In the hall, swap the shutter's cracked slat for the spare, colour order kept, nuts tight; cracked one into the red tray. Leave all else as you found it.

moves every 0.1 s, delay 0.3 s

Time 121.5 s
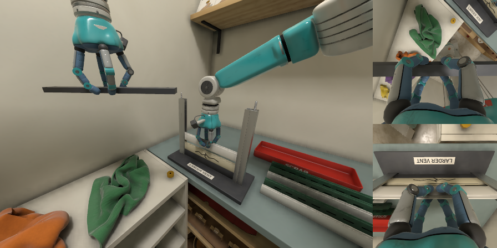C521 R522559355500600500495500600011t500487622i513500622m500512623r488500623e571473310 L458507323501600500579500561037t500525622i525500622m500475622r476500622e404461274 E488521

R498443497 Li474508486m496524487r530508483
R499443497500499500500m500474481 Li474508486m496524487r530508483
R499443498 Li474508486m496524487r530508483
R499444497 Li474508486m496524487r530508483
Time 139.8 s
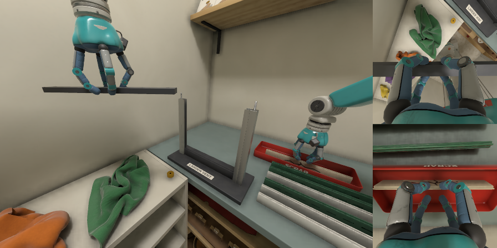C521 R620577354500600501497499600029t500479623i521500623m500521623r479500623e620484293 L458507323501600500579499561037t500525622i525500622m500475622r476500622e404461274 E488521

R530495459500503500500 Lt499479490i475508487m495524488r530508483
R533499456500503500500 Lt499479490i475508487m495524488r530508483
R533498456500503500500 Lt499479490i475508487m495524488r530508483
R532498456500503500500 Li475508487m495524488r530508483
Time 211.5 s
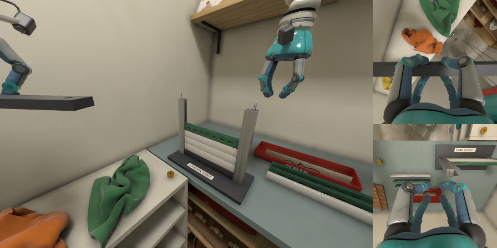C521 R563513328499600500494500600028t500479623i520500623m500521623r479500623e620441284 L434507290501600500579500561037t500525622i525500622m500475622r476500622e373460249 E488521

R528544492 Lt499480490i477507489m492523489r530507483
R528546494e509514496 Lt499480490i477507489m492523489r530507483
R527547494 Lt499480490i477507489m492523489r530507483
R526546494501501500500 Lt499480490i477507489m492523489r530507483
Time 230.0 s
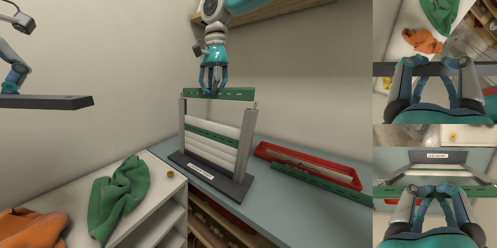C521 R523514355503600496494504600011t500488622i512500623m500512622r488500622e574449306 L434506290501600500579500561037t500525622i525500622m500475622r476500622e373460249 E488521

Rm502474482 Lt499480490i477507488m491522490r530507483
Rm502474482 Lt499480490i477507488m491522490r530507483
R501499499m502474482 Lt499480490i477507488m491522489r530507483
R501503500501500501500t501516490m502474483 Lt499480490i477507488m491522489r530507483
R500506500501500502500t501516490m502474483 Lt499480490i477507488m491522489r530507483
R499506500t501516490m502474483 Lt499480490i477507488m491522490r530507483
R499506501t501516490i472500480m503474483 Lt499480490i477507488m491522490r530507483
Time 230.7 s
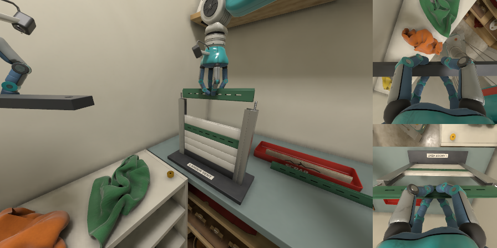C521 R523514355503600496494504600011t500488622i512500623m500512622r488500622e574449306 L434506290501600500579500561037t500525622i525500622m500475622r476500622e373460249 E488521

R499506500m503474482r523500484 Lt499480490i477507488m491522489r530507483
R500508499501500500500t501516490m503474482 Lt499480490i477507488m491522489r530507483
R501512498502500502500t501516490i473500480m503474482 Lt499480490i477507488m491522489r530507483
R501517498503501503500t501516490m503474482e508504501 Lt499480490i477507488m491522490r530507483
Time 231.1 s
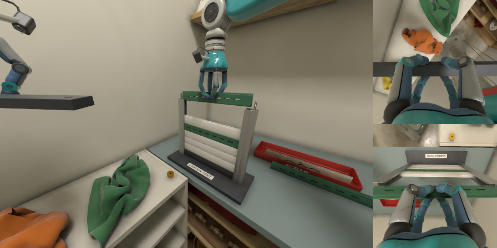C521 R522517355501600497494503600011t500488622i512500623m500512622r488500622e574452307 L434506290501600500579500561037t500525622i525500622m500475622r476500622e373460249 E488521

R501522499t501516490m503474482r523500485e504508502 Lt499480490i477507488m491522490r530507483
R501523499t501516490m503474482e499510503 Lt499480490i477507488m491522489r530507483
R501520499t501516490m503474483 Lt499480490i477507488m491522489r530507483
R501515499t501516490m503474483 Lt499480490i477507488m491522489r530507483
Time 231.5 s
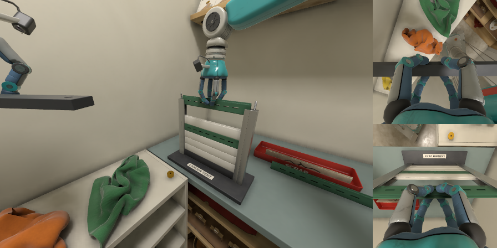C521 R522523355498600500494500600011t500488622i512500623m500512622r488500622e577453307 L434506290501600500579500561037t500525622i525500622m500475622r476500622e373460249 E488521

R501511499t501516490m503474482 Lt499480490i477507488m491522490r530507483
R501507499t501516490m503474482 Lt499480490i477507488m491522490r530507483
R500502500t501516490m503474482 Lt499480490i477507488m491522489r530507483
Rt501516490m503474482 Lt499480490i477507488m491522489r530507483
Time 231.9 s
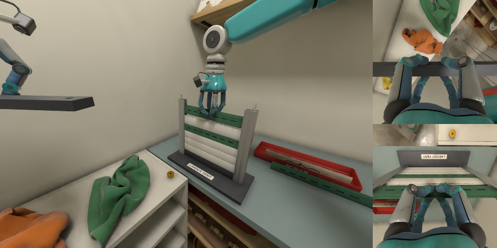C521 R522533355498600500494500600011t500487622i513500623m500512622r488500622e577457308 L434507290501600500579499561037t500525622i525500622m500475622r476500622e373460249 E488521

Rt501516490m503474482 Lt499480490i477507488m491522489r530507483
Rt501516490m503474482 Lt499480490i477507488m491522490r530507483
Rt501510494i482500489m502483490r515500492 Lt499480490i477507488m491522490r530507483
Rt500502499i497500499m500497499r503500499 Lt499480490i477507488m491522489r530507483
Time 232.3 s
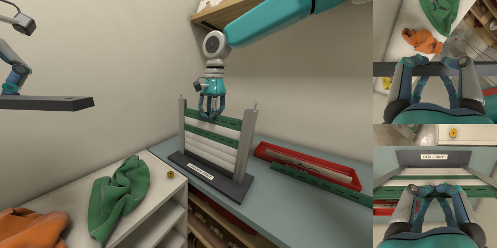C521 R522535355498600500494500600011t500488622i513500623m500512622r488500622e576459309 L434507290501600500579500561037t500525622i525500622m500475622r476500622e373460249 E488521

Rt500499500i501500500m500501500r499500500 Lt499480490i477507488m491522489r530507483
Rt500498500i503500500m500503500r497500500 Lt499480490i477507488m491522489r530507483
Rt500497500i503500500m500503500r497500500 Lt499480490i477507488m491522490r530507483
Rt500496500i504500500m500504500r496500500 Lt499480490i477507488m491522490r530507483
R500495499 Lt499480490i477507488m491522489r530507483
R500487499 Lt499480490i477507488m491522489r530507483
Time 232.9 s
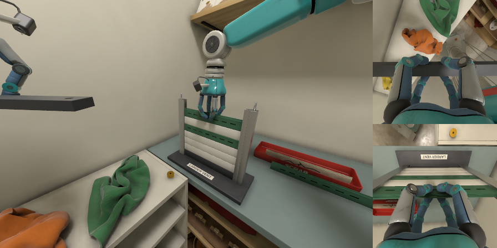C521 R522535355498600500494500600015t500485622i515500623m500514623r486500622e576459309 L434507290501600500579500561037t500525622i525500622m500475622r476500622e373460249 E488521

R501475498i503500500m500503500 Lt499480490i477507488m491522489r530507483
R502462497t500499500r498500500 Lt499480490i477507488m491522490r530507483
R505455494r498500501e507476493 Lt499480490i477507488m491522490r530507483
R511456491t500498501e513475491 Lt499480490i477507488m491522489r530507483
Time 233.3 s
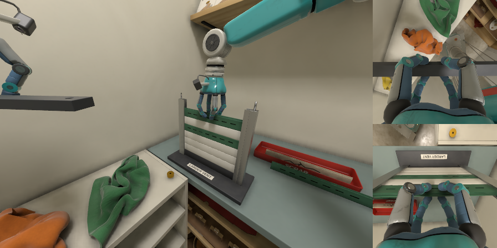C521 R522531355498600500495500600023t500481622i518500623m500518623r482500622e577456308 L434507290501600500579500561037t500525622i525500622m500475622r476500622e373460249 E488521

R520465487m500501500r498500501e522477489 Lt499480490i477507488m491522489r530507483
R531478482r499500500 Lt499480490i477507488m491522489r530507483
R541489478 Lt499480490i477507488m491522490r530507483
R546495476500499499500 Lt499480490i477507488m491522490r530507483
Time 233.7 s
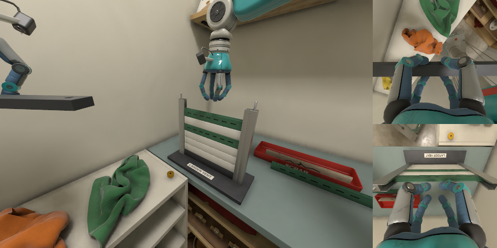C521 R526513353498600501495499600026t500480623i520500623m500520623r480500623e583445304 L434507290501600500579500561037t500525622i525500622m500475622r476500622e374460249 E488521

R547497475 Lt499480490i477507488m491522489r530507483
R547499475 Lt499480490i477507488m491522489r530507483
R547501476e540497474 Lt499480490i477507488m491522489r530507483
R546506479499499499500 Lt499480490i477507488m491522490r530507483
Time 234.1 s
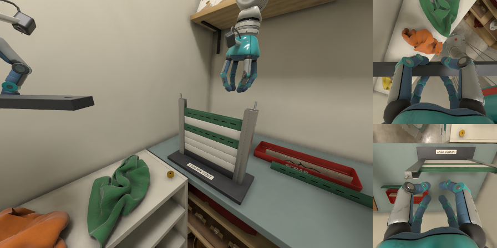C521 R541509345498600501494499600028t500479623i520500623m500520623r480500623e598442298 L434507290501600500579500561037t500525622i525500622m500475622r476500622e373460249 E488521

R543512483 Lt499480490i477507488m491522490r530507483
R540520488 Lt499480490i477507488m491522489r530507483
R537527492 Lt499480490i477507488m491522489r530507483
R534534496 Lt499480490i477507488m491522489r530507483
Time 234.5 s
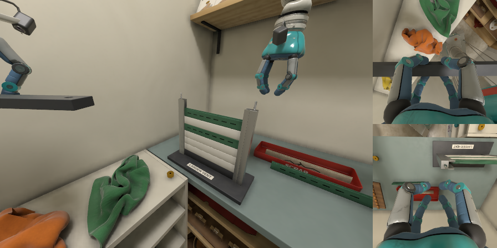C521 R564511334499600500493500600028t500479623i520500623m500521623r480500623e620442285 L434507290501600500579500561037t500525622i525500622m500475622r476500622e373460249 E488521

R532539499 Lt499480490i477507488m491522490r530507483
R531541501 Lt499480490i477507488m491522490r530507483
R531542502e506513499 Lt499480490i477507488m491522489r530507483
R531542501501501499500 Lt499480490i477507488m491522489r530507483
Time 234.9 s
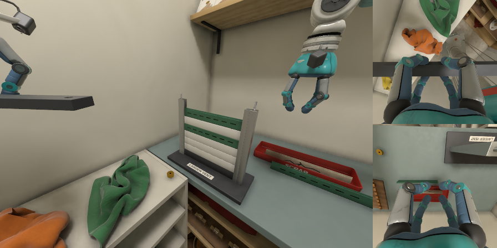C521 R580525332499600499493501600028t500479623i520500623m500521623r480500623e628449280 L434507290501600500579500561037t500525622i525500622m500475622r476500622e373460249 E488521

R531542501 Lt499480490i477507488m491522489r530507483
R531542501 Lt499480490i477507488m491522490r530507483
R531542501 Lt499480490i477507488m491522490r530507483
R531542501 Lt499480490i477507488m491522489r530507483
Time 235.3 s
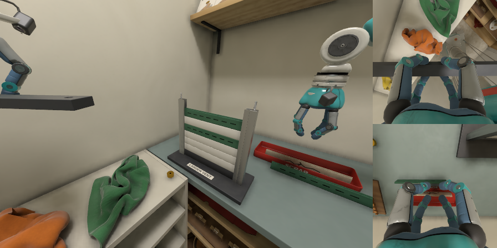C521 R592542332500600500493500600028t500479623i520500623m500521623r480500623e630453279 L434507290501600500579500561037t500525622i525500622m500475622r476500622e373460249 E488521

R529541501 Lt499480490i477507488m491522489r530507483
R525540501e496520509 Lt499480490i477507488m491522489r530507483
R519536501 Lt499480490i477507488m491522490r530507483
R511527500 Lt499480490i477507488m491522490r530507483
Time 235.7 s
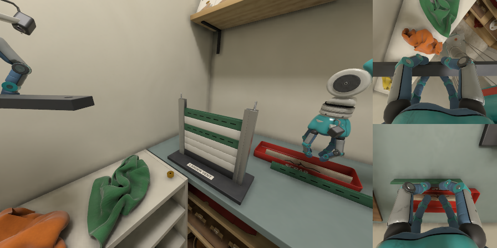C521 R607564333500600500493500600028t500479623i520500623m500521623r480500623e631464282 L434507290501600500579499561037t500525622i525500622m500475622r476500622e373460249 E488521

R504518499 Lt499480490i477507488m491522489r530507483
R501507499 Lt499480490i477507488m491522489r530507483
Lt499480490i477507488m491522489r530507483
Lt499480490i477507488m491522490r530507483
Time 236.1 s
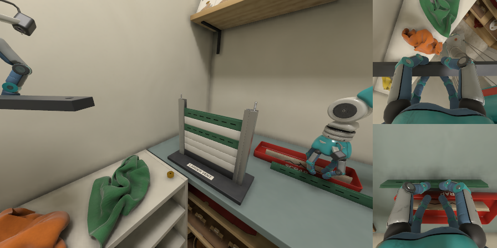C521 R614577333500600500493500600028t500479623i520500623m500521623r480500623e630471284 L434507290501600500579499561037t500525622i525500622m500475622r476500622e373460249 E488521

Lt499480490i477507488m491522490r530507483
Lt499480490i477507488m491522489r530507483
R500499499 Lt499480490i477507488m491522489r530507483
R501501500 Lt499480490i477507488m491522489r530507483
R502507500 Lt499480490i477507488m491522490r530507483
R503512501t500505500i495500500m500496500r505500500 Lt499480490i477507488m491522490r530507483
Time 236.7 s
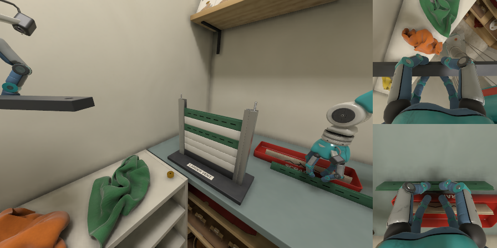C521 R614580333500600500493500600028t500479623i520500623m500521623r480500623e629472285 L434507290501600500579500561037t500525622i525500622m500475622r476500622e373460249 E488521

R502514501500499500500 Lt499480490i477507488m491522489r530507483
R501512500t500505500i495500500m500496500 Lt499480490i477507488m491522489r530507483
Rt500505500i495500500m500495500r505500500 Lt499480490i477507488m491522489r530507483
R500500499t500505500i495500500m500495500r505500500 Lt499480490i477507488m491522490r530507483
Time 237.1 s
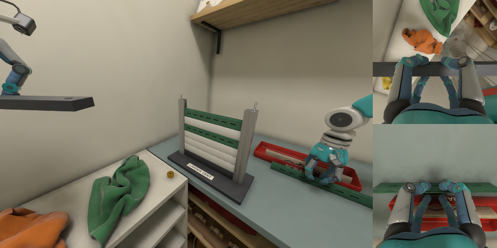C521 R615584334500600500493500600024t500481623i519500623m500519623r481500623e628475286 L434507290501600500579500561037t500525622i525500622m500475622r476500622e373460249 E488521

Rt500500499i495500500m500495500r501500500 Lt499480490i477507488m491522490r530507483
Rt500504498i495500498m500496498r505500498 Lt499480490i477507488m491522489r530507483
Rt500511493i485500491m500485491r516500491 Lt499480490i477507488m491522489r530507483
Rt500519489i476500483m500476484r525500483 Lt499480490i477507488m491522489r530507483
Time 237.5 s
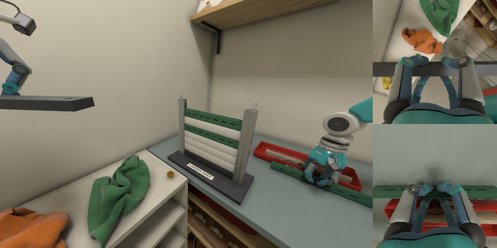C521 R615586334500600500492500600016t500486624i515500624m500516624r485500624e628478287 L434507290501600500579500561037t500525622i525500622m500475622r476500622e373460249 E488521

R500495499t500520488i473500481m500473482r527500481 Lt499480490i477507488m491522490r530507483
R500487499t500518489m500475483 Lt499480490i477507488m491522490r530507483
R500476499 Lt499480490i477507488m491522489r530507483
R499462499e507475491 Lt499480490i477507488m491522489r530507483
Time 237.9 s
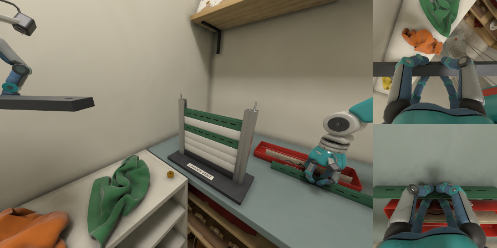C521 R615586334500600500492500600012t500488622i512500622m500513622r487500622e628477286 L434507290501600500579500561037t500525622i525500622m500475622r476500622e373460249 E488521

R496452498e509469486 Lt499480490i477507488m491522489r530507483
R491448496e509470484 Lt499480490i477507488m491522490r530507483
R487447494499501500500 Lt499480490i477507488m491522490r530507483
R485448494 Lt499480490i477507488m491522489r530507483
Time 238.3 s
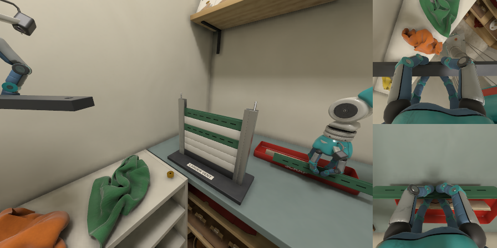C521 R614571334500600500492500600011t500488622i512500622m500513622r487500622e631467282 L434507290501600500579500561037t500525622i525500622m500475622r476500622e373460249 E488521

R484447494499500499500 Lt499480490i477507488m491522489r530507483
R483447494 Lt499480490i477507488m491522489r530507483
R483447494499500499500 Lt499480490i477507488m491522490r530507483
R483447493 Lt499480490i477507488m491522490r530507483
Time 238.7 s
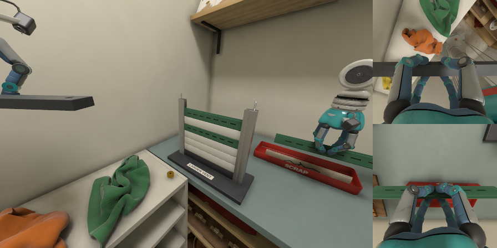C521 R608548332501600499493501600011t500488622i512500622m500513622r487500622e634456275 L434507290501600500579500561037t500525622i525500622m500475622r476500622e373460249 E488521

R483448494498501500500e498483493 Lt499480490i477507488m491522489r530507483
R481451495 Lt499480490i477507488m491522489r530507483
R478455497499500499500 Lt499480490i477507488m491522489r530507483
R475461501499500499500 Lt499480490i477507488m491522490r530507483
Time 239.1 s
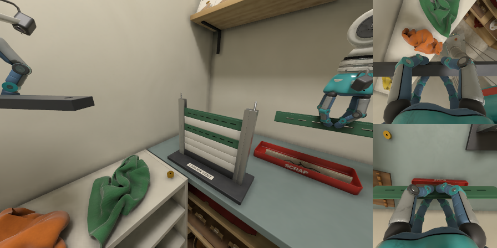C521 R601525329502600498494502600011t500488622i512500622m500513622r487500622e635449270 L434507290501600500579500561037t500525622i525500622m500475622r476500622e373460249 E488521

R469469505 Lt499480490i477507488m491522490r530507483
R464477509 Lt499480490i477507488m491522489r530507483
R459484512 Lt499480490i477507488m491522489r530507483
R454490515 Lt499480490i477507488m491522489r530507483
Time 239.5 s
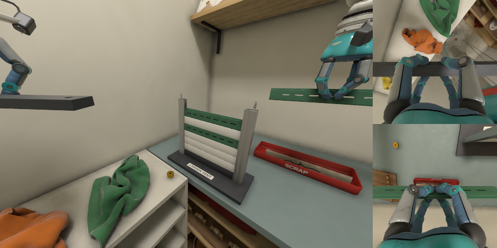C521 R589508330503600497494503600011t500488622i512500622m500513622r487500622e631444273 L434506290501600500579500561037t500525622i525500622m500475622r476500622e373460249 E488521

R451495518e464492531 Lt499480490i477507488m491522490r530507483
R450498519e461494530 Lt499480490i477507488m491522490r530507483
R449498519e459497529 Lt499480490i477507488m491522489r530507483
R450498518e457500527 Lt499480490i477507488m491522489r530507483
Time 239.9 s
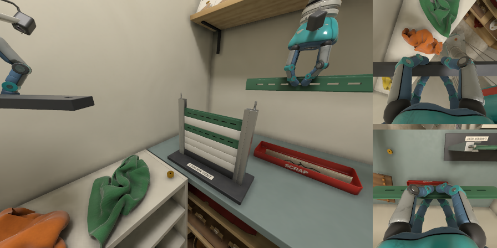C521 R570504337503600496495504600011t500488622i512500622m500513622r487500622e618441285 L434506290501600500579500561037t500525622i525500622m500475622r476500622e373460249 E488521

R451498519e455502524 Lt499480490i477507488m491522489r530507483
R451499519e453505522 Lt499480490i477507488m491522490r530507483
R450499518500500501500e451507520 Lt499480490i477507488m491522490r530507483
R452499518e451509516 Lt499480490i477507488m491522490r530507483
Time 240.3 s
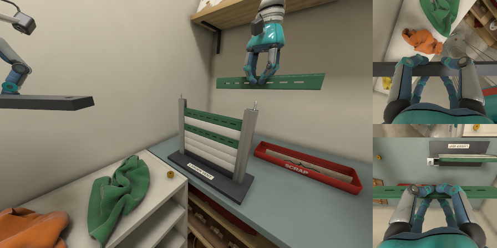C521 R550504344503600496494504600011t500488622i512500622m500513622r487500622e604440295 L434507290501600500579500561037t500525622i525500622m500475622r476500622e373460249 E488521

R459503515 Lt499480490i477507488m491522489r530507483
R472511510 Lt499480490i477507488m491522489r530507483
R485517505 Lt499480490i477507488m491522489r530507483
R495518502 Lt499480490i477507488m491522490r530507483
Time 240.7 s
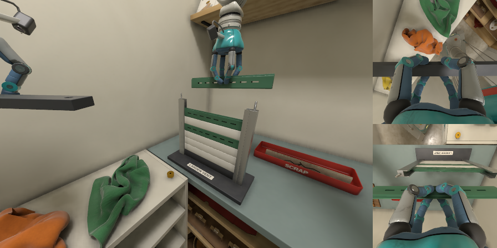C521 R527505353503600496495504600011t500488622i512500622m500513622r487500622e578444304 L434507290501600500579500561037t500525622i525500622m500475622r476500622e374460249 E488521

R499515500500500500500 Lt499480490i477507488m491522490r530507483
R500507499 Lt499480490i477507488m491522489r530507483
Lt499480490i477507488m491522489r530507483
Lt499480490i477507488m491522489r530507483
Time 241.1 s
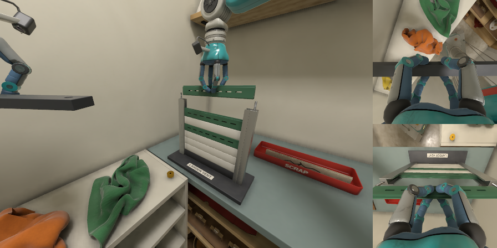C521 R522512355503600496494504600011t500488622i512500622m500513622r487500622e574449306 L434507290501600500579500561037t500525622i525500622m500475622r476500622e373460249 E488521

Lt499480490i477507488m491522490r530507483
Lt499480490i477507488m491522490r530507483
Lt499480490i477507488m491522489r530507483
R500499499 Lt499480490i477507488m491522489r530507483
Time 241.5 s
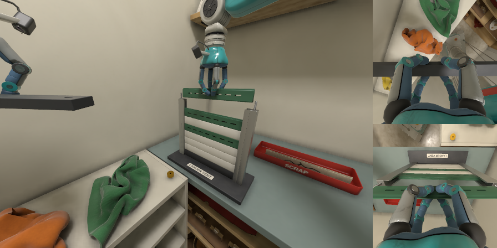C521 R522514355503600496494504600011t500488622i512500622m500513622r487500622e574450306 L434507290501600500579500561037t500525622i525500622m500475622r476500622e373460249 E488521

R501503499 Lt499480490i477507488m491522489r530507483
R501506499500500501500t500517490i474500480m499475482 Lt499480490i477507488m491522490r530507483
R500506500 Lt499480490i477507488m491522490r530507483
R499505501 Lt499480490i477507488m491522489r530507483
R499506500 Lt499480490i477507488m491522489r530507483
R500508499501500501500 Lt499480490i477507488m491522489r530507483
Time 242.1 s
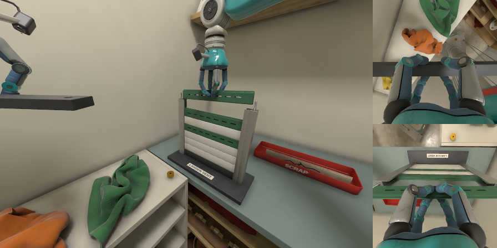C521 R523516355502600496494504600011t500488622i512500622m500513622r487500622e574451307 L434507290501600500579500561037t500525622i525500622m500475622r476500622e373460249 E488521

R501512498502500502500 Lt499480490i477507488m491522490r530507483
R502512498503500502500e507501500 Lt499480490i477507488m491522490r530507483
R501511498e503501500 Lt499480490i477507488m491522489r530507483
R501509499501500501500 Lt499480490i477507488m491522489r530507483
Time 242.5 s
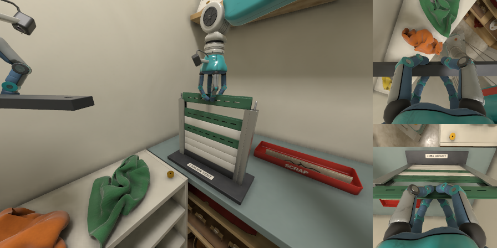C521 R522520355501600497494503600011t500488622i512500622m500513622r487500622e575453307 L434507290501600500579500561037t500525622i525500622m500475622r476500622e374460249 E488521

R501509499 Lt499480490i477507488m491522489r530507483
R501506499 Lt499480490i477507488m491522490r530507483
R501503499 Lt499480490i477507488m491522490r530507483
Lt499480490i477507488m491522489r530507483
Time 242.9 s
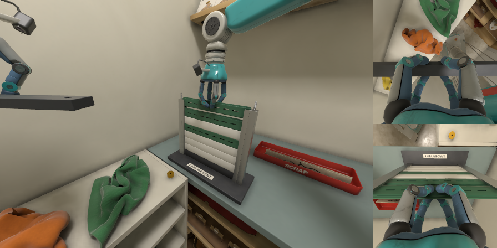C521 R522525355499600499494501600011t500488622i512500622m500513622r487500622e577454308 L434507290501600500579499561037t500525622i525500622m500475622r476500622e374460249 E488521

Lt499480490i477507488m491522489r530507483
Lt499480490i477507488m491522489r530507483
Rt500510495i483500490m499484491r516500491 Lt499480490i477507488m491522490r530507483
R501499499500501500500t500502499i497500499m500497499r503500499 Lt499480490i477507488m491522490r530507483
Rt500499500i501500500m500501500r499500500 Lt499480490i477507488m491522489r530507483
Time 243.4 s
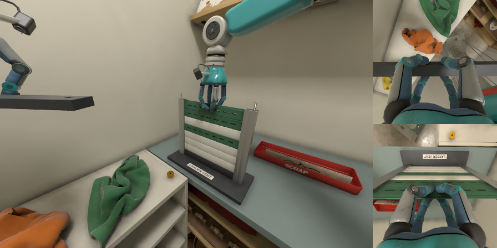C521 R522527355499600499494501600011t500488622i512500622m500513622r487500622e577455308 L434507290501600500579499561037t500525622i525500622m500475622r476500622e374460249 E488521

R500499499500500500500t500498500i502500500m500503500r498500500 Lt499480490i477507488m491522489r530507483
Rt500497500i503500500m500503500r497500500 Lt499480490i477507488m491522489r530507483
Rt500494500i507500500m500506500r494500500 Lt499480490i477507488m491522489r530507483
R500495499t500485500i516500500m500515500r485500500 Lt499480490i477507488m491522490r530507483
R500486499t500485500m500513501 Lt499480490i477507488m491522490r530507483
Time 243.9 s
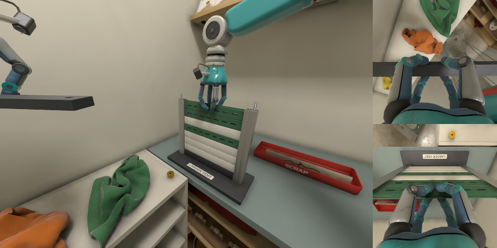C521 R522527355499600499494501600016t500486623i514500623m500515622r485500623e576455308 L434507290501600500579500561037t500525622i525500622m500475622r476500622e373460249 E488521

R500475500t500491500i509500500m500509501r491500501 Lt499480490i477507488m491522489r530507483
R499464500 Lt499480490i477507488m491522489r530507483
R499459500 Lt499480490i477507488m491522489r530507483
R500466499t500501500e497484495 Lt499480490i477507488m491522489r530507483
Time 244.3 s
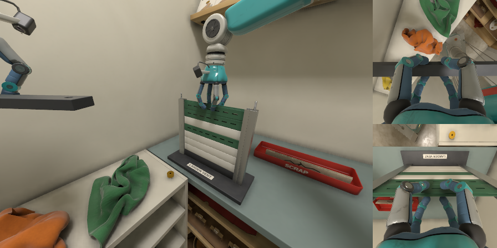C521 R522524355499600499494501600038t500474623i525500623m500525623r475500623e576454307 L434507290501600500579500561037t500525622i525500622m500475622r476500622e373460249 E488521

R500477499 Lt499480490i477507488m491522490r530507483
Lt499480490i477507488m491522490r530507483
R500496499 Lt499480490i477507488m491522489r530507483
Lt499480490i477507488m491522489r530507483
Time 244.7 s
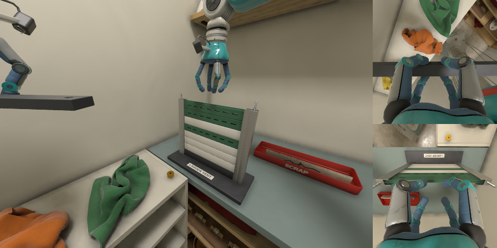C521 R522510355499600499494501600044t500471623i529500623m500529623r471500623e576447305 L434506290501600500579500561037t500525622i525500622m500475622r476500622e373460249 E488521

Lt499480490i477507488m491522489r530507483
Lt499480490i477507488m491522489r530507483 B500500498
Lt499480490i477507488m491522489r530507483 B500500491
Lt499480490i477507488m491522490r530507483 B499500477
Lt499480490i477507488m491522490r530507483 B499500463
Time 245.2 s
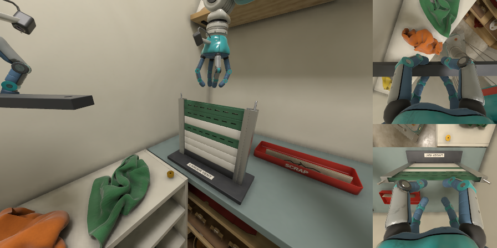C521 R522507355499600499495501600044t500471623i529500623m500529623r471500623e575446305 L434506290501600500579500561037t500525622i525500622m500475622r476500622e373460249 E488521

R502498498 Lt499480490i477507488m491522489r530507483 B499498453
R502499500 L501498500t499480490i477507488m491522489r530507483 B499497444
R501500501 Lt499480490i477507488m491522489r530507483 B498495436
L501499501t499480490i478507488m491522489r530507483 B498493429
